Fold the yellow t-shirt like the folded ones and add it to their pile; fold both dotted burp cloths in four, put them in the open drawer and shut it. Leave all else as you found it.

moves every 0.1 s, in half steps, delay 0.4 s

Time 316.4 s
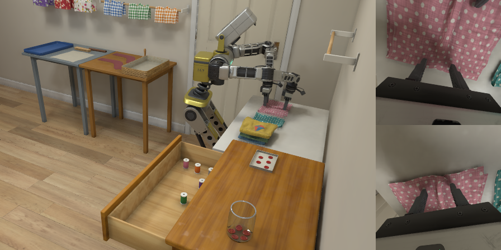C528 R679716741492600504460500408056e626644699 L650716756507600497460500408057e654634824

hold
hold
R500502500 L500502500
R500504500
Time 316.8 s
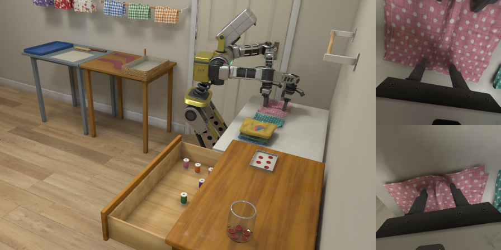C528 R679717741492600504460500408056e626644699 L650717755509600497460501408057e654635823

R500506500 L500504500
L500504500
R500504500
R500504500 L500502500
R500504500 L500504500
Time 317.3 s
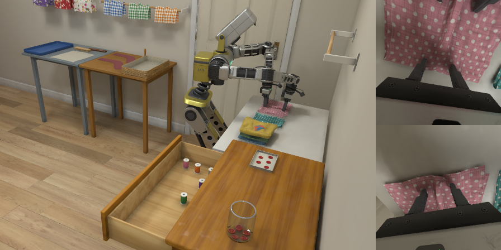C528 R679718741492600504460500408056e626645699 L650718755509600497460501408057e654635823

L500504500
R500502500 L500504500
hold
R500502500 L500502500
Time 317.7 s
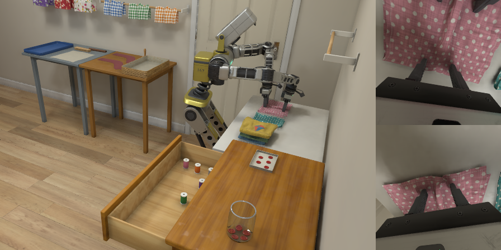C528 R678718741492600504460500408056e626645699 L650718755509600497460501408057e654635823

hold
hold
hold
R500502500 L500502500
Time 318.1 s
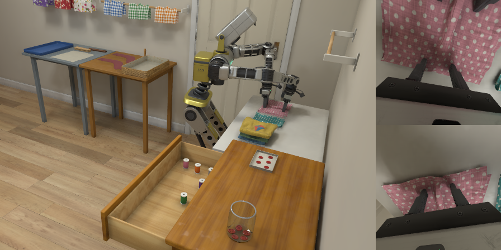C528 R678719741492600504460500408057e626645699 L650719755509600497460501408057e655636823

R500504500
L500504500
hold
hold
hold
hold
R500502500500500502505 L500502500500500500503
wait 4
L500504500
hold
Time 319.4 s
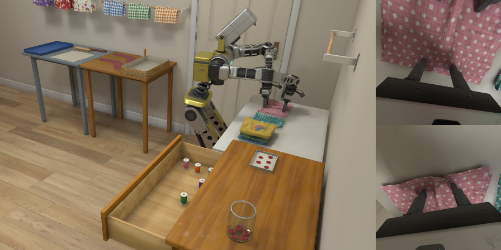C528 R679719741491600504460500408061e626646699 L650719755509600497460500408059e655636823

hold
hold
L500502500
hold
hold
hold
L500504500
hold
hold
hold
L500502500
hold
hold
L502504500
hold
hold
L500502500
hold
hold
L500504500
hold
hold
hold
L500502500
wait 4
L500504500
hold
hold
L500502500
hold
hold
hold
L500504500
hold
hold
L500502500
hold
hold
hold
L502504500
R500502500500500500505 L502504500500500500503
hold
L500502500
hold
R500504500500500500505 L500502500500500500503
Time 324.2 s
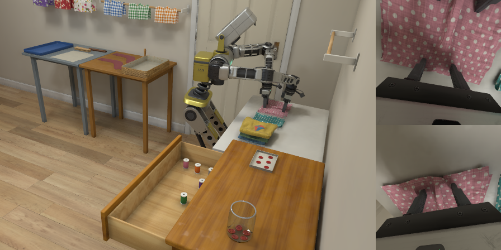C528 R678719741491600504460500408061e626646699 L650719755509600497460500408060e655636823

hold
R500502498500500500506 L500504500500500500503
hold
hold
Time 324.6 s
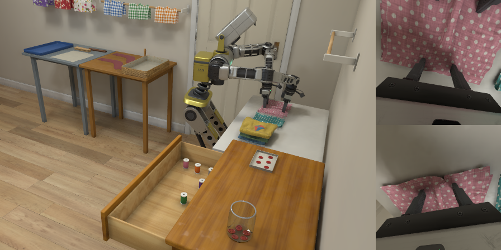C528 R678719741492600504460500408071e626646699 L650719755509600496460500408065e655636823

L500502500
R500504500500500500505 L500502500500500500503
hold
R500502500500500500506 L500502500500500500504
hold
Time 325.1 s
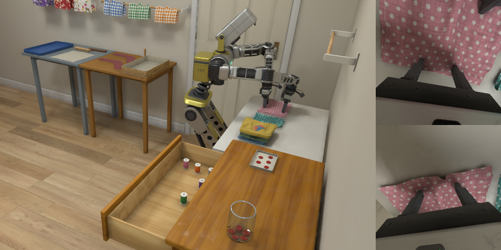C528 R678719741492600504460500408077e626645699 L650719755509600496460500408068e655636823

R500502500500500500505 L502502500500500500503
R500504500
R500504500500500500506 L500502500500500500503
R500502500
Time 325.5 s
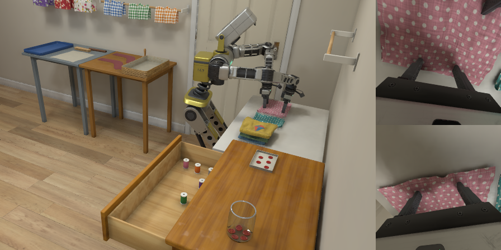C528 R678719741492600504460500408088e626645699 L650719755509600496460500408074e655636823

L500504500
hold
hold
hold
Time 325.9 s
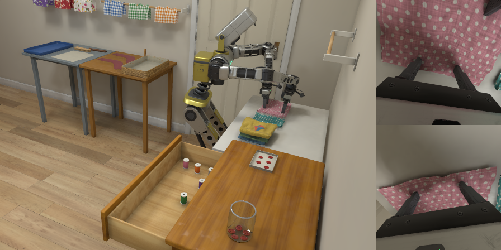C528 R678719741492600503460500408098e626645699 L650719755509600496460500408080e655636823

R502498498 L500498500
R502494498 L502492500
R502486500 L502484500
R500480500500500500472 L502480502500500502490
R500476500 L500478502502500502485
R500478500500500500479 L500478500500500500482
R500484500 L500482498500500500500
R500490500 L500490500
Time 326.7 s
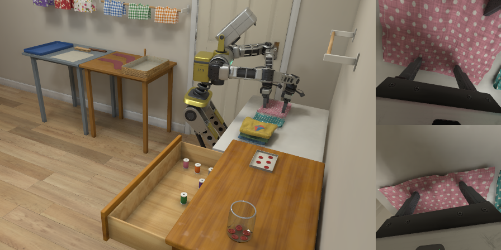C528 R678716741492600503460500408081e626644699 L650716756508600497460500408078e654635824

hold
hold
L500500500
hold
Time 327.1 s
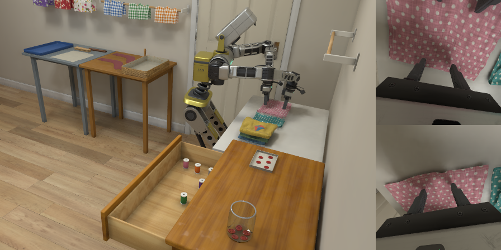C528 R678713741492600503460500408060e626642698 L650713756508600497460500408060e654633824

hold
R501506504 L500506500
R499512506 L498512500
R500518508 L498518500
R500520510 L498520500
R500518508 L498518500
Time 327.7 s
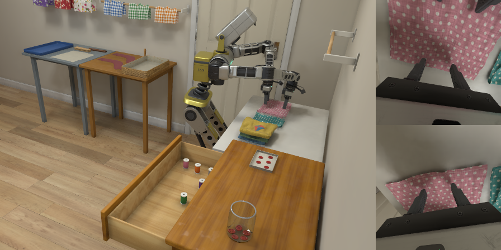C528 R679713741492600504460500408060e626642698 L650713755508600497460500408060e654633824

R499512506 L498512500
hold
L500502500
hold
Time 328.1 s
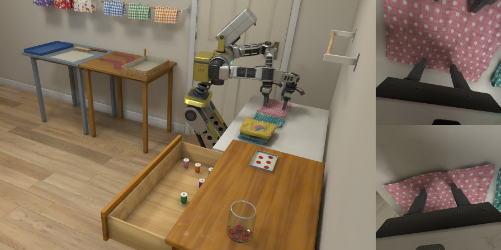C528 R679717743492600503460500408060e626644700 L650717756508600497460500408060e654635824

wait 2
R500504500 L500502500
L500506500
R500506500 L500508500
R500506500 L500506500
L500506500
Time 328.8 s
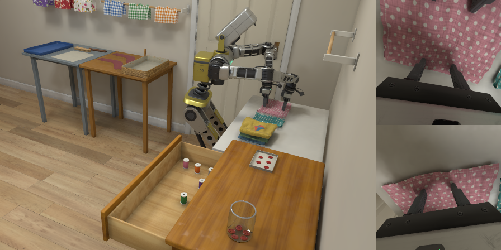C528 R678718743492600503460500408060e626645701 L650718756508600497460500408060e654635824

R500502500 L500506500
R500504500 L500508500
hold
R502504500
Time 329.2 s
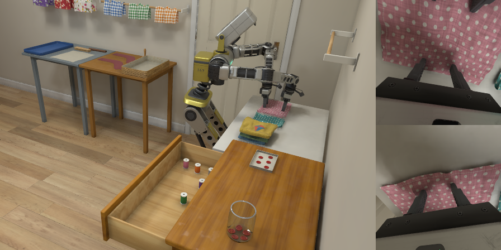C528 R678719743492600503460500408060e626646701 L650719756508600497460500408060e655636823

hold
R500506500
hold
hold
R500504500500502500494 L500508502500500500493
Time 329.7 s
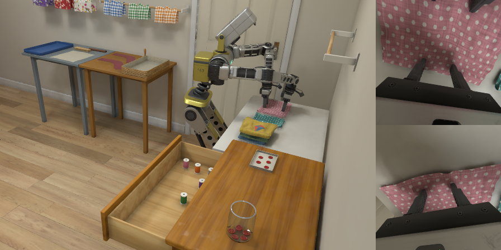C528 R678719743492600503460500408060e626646701 L650719756508600497460500408060e655636823

R500506502 L501506504
R502506502500500502494 L501506506500500500494
R503506503 L503508505
R503506503500500500494 L503508505500500500494
R501506504
R501506504500500500494 L501506506500500500494
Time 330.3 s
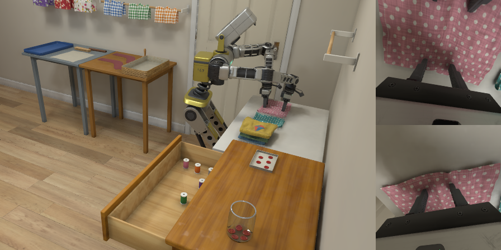C528 R679719744492600503460500409048e626646702 L650719756508600496460500408047e655636824

hold
R501508504502500502494 L503508505500500500494
R501506506 L503508505
R501506506500500500493 L503508505502500500494
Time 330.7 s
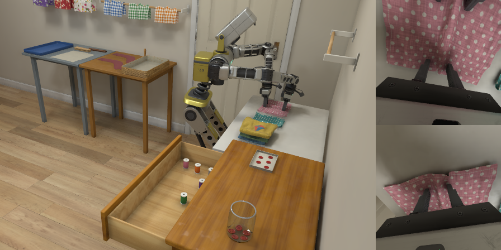C528 R679719744492600503460500409036e626646702 L650719756508600496460500408036e654636824

R501508506 L504508507
R501508504500500500494 L501506506500500500494
R501506504 L504506507
R501508504500498502494 L503508505500500502494
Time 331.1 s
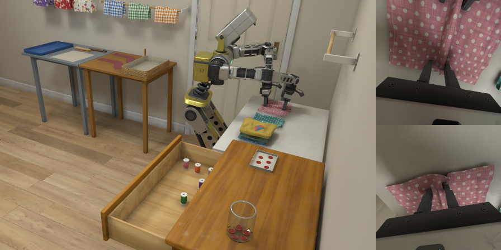C528 R679719745492600504459500409023e626647703 L650719757508600496460500408024e654636825

L501508506
R501506504502500500494 L501506506502500500494
R503506505502500500494 L501508506502500500494
R503508505 L501508506
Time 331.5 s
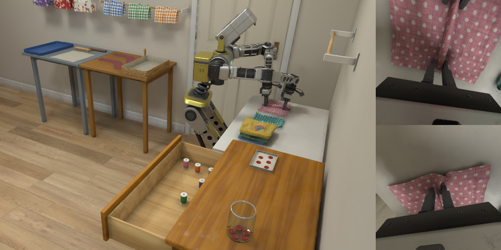C528 R679719745492600503459500409012e626647704 L651719757508600496460500408012e654636826

hold
R501506504 L501508506
L501508504500500500490
hold
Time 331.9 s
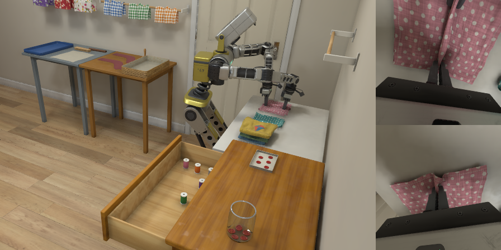C528 R680719746492600504460500408004e626647705 L651719758508600496460500408006e654636826

hold
R500506502500500500497
L501506504
R500498502 L501500504502500502500
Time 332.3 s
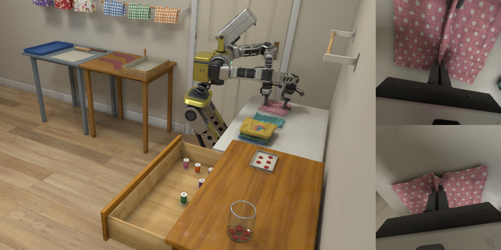C528 R680719746492600504460500408004e626647705 L651719758509600496460500408003e654636827

R500490502 L499490504
R500476502 L499476504
R500466500 L499466504
R502464500 L500464502
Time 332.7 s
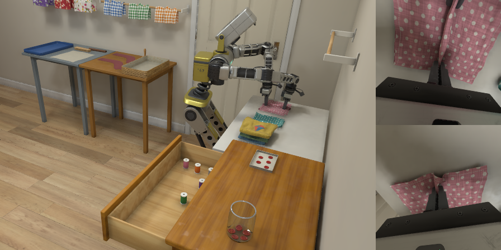C528 R680719746492600503460500408003e626647705 L651719758508600496460500408003e654636827

R502464502 L500464502
R503464503 L499464504
R501464504 L499464504500500502500
R502464502 L501464504
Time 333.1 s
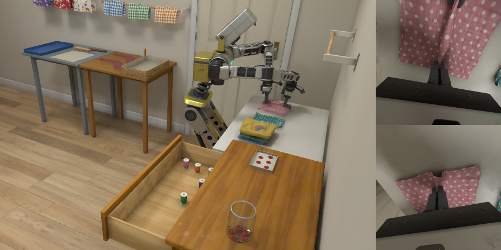C528 R680713746492600504460500408003e626643704 L651713759508600497460500408003e653633828

R502464502 L501464504
R503464503 L501464504
R503464505 L501466506
R503464505 L501466506
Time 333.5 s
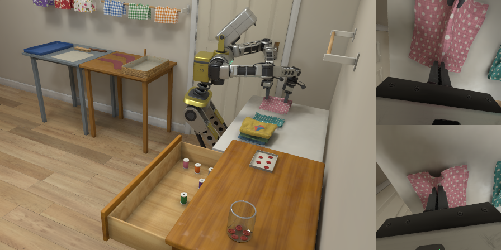C528 R680705747492600504460500408003e626639704 L652705760508600497460500408003e652629831

R505466505 L504466507
R506470507 L504470507
R504476509 L504476509
R504482509 L502482510
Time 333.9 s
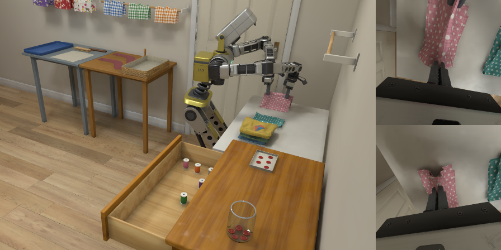C528 R681697748492600504460500408003e626636706 L652697761508600497460500408003e651626833

R503488505 L502488508
R503494503 L501494504
hold
L500500500
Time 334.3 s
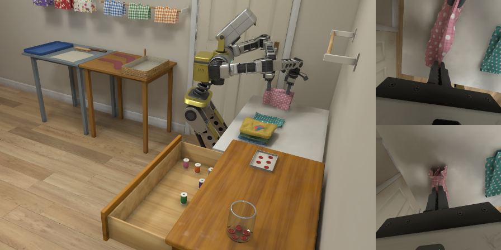C528 R681692750492600504460500408003e625634709 L653692763507600497460500408003e649624835

hold
hold
hold
hold
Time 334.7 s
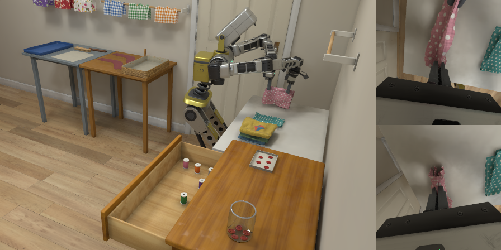C528 R682691750492600504460500408003e625633710 L653691763507600497460500408003e649624836

hold
hold
hold
hold
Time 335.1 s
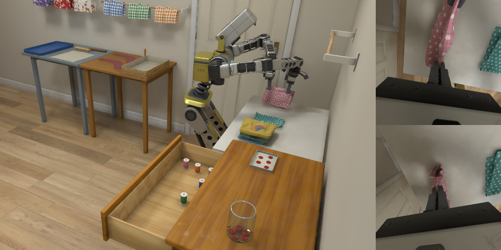C528 R682691750492600504460500408003e625634710 L653691763507600497460500408003e649624836

hold
hold
hold
hold
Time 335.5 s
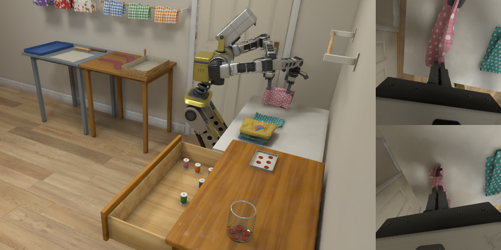C528 R682691750492600504460500408003e625634710 L653691763507600497460500408003e649624836

hold
hold
hold
hold
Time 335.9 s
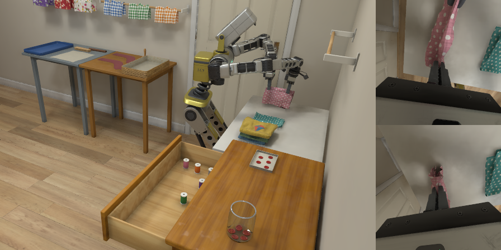C528 R682691750492600504460500408003e625634710 L653691763507600497460500408003e649624836

hold
R499506494 L497506495e500494492
R497512488 L495512489
R494520483 L492520483
R493524479 L491524479502498498500
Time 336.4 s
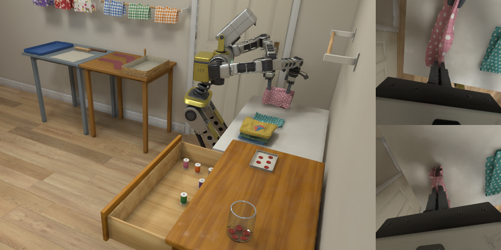C528 R682691750492600504460500408003e625634710 L653691763507600497460500408003e649624836

R491526477503500497500 L489526478505498497500
R491524477509500496500 L489524478509500496500
R491524477511500495500 L489524478511500495500
R491522477511500495500 L489524478511500495500
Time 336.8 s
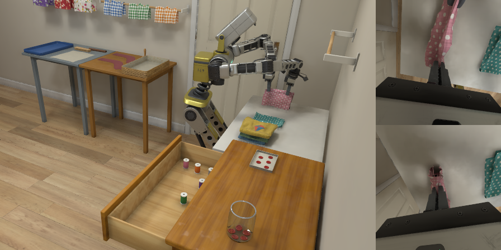C528 R680695747492600504460500408003e626634705 L652695760508600497460501408003e650624831

R491522477511500493500 L489524478509500496500
R489522478511500493500 L487524478509500496500
R489524478511500495500 L487524480511500495500
R491524477511500495500 L489522478513500495500
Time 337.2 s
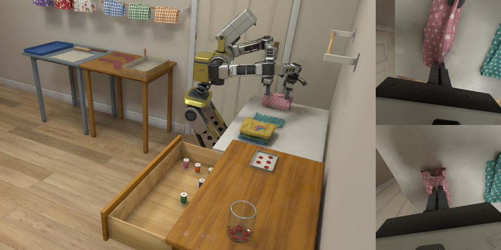C528 R678701742495599511460509409003e625636693 L649701754512599505460510409003e653625821

R491522477513500495500 L489522478513500495500
R491522477513500493500 L489522478513500495500
R491522479515500493500 L489524480513500495500
R491522479513500495500 L489524480513500495500
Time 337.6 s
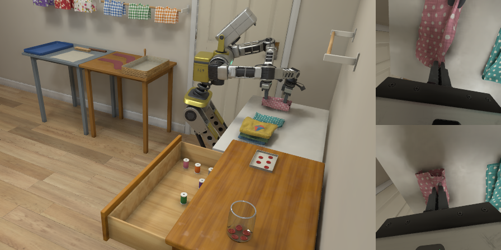C528 R676705738499598518461516410003e622638682 L647705750515598513461518410003e653626810

R491522477513500495500 L489522478513500493500
R491524477513500493500 L489522478513500493500
R489524478513502493500 L487522478513500495500
R489522480513500495500 L487522480511500495500
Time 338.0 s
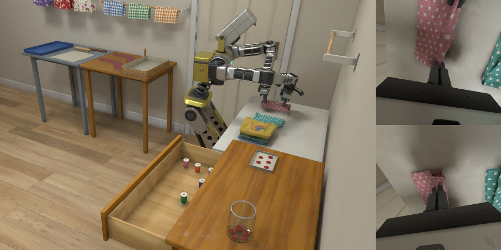C528 R674710733503596528461527412003e618641673 L645710746519596522462528412003e652629798

R492518481511500495500 L490520482509500496500
R494516483509500496500 L492518483507500496500
R495512487505500497500 L493512487508500498500
R496510491503500497500 L494508491
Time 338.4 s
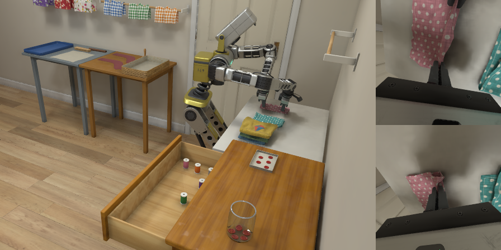C528 R672715729507593537463536415003e614646664 L643715741523592530463537415003e650632786

R499506494502500500500 L497508497502500500500
hold
hold
hold
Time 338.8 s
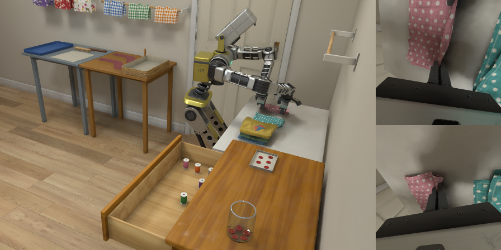C528 R670717726509591541464542417003e611648660 L641717738525590535464542417003e647635780

R496502491492500502518 L497500495491498506517
R492500483485500505527 L493500489484498510527
R490496482481500508500 L492496483482498510500
R489498480481500508500 L491496479483500508500
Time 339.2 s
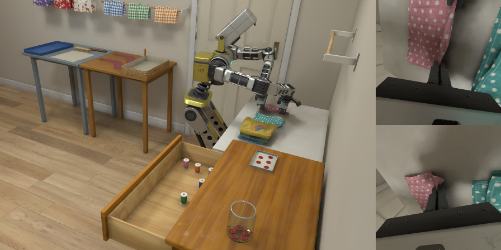C528 R670717725509590542463542417003e610649660 L641717738525590535464542417009e647635779

R490494482485500507500 L491494479485500505500
R490496482487500505500 L492496481487500505500
R492496481487500505500 L492496481487500505500
R492494483489500505500 L492494483489500505500
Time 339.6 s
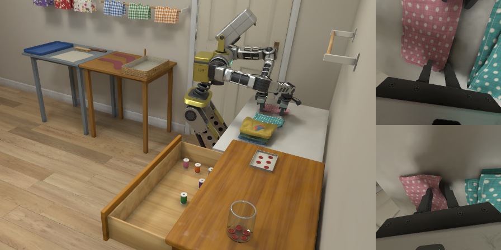C528 R669717722505595531462530413030e612645661 L639717735519595525462531413031e649635784

R493492485491500504500 L493492485491500504500
R493490485493500504500 L495490487491500504500
R495486489493500504500e503482505 L495486489493500504500
R496484491493500504500e504476507 L496484491493500504500
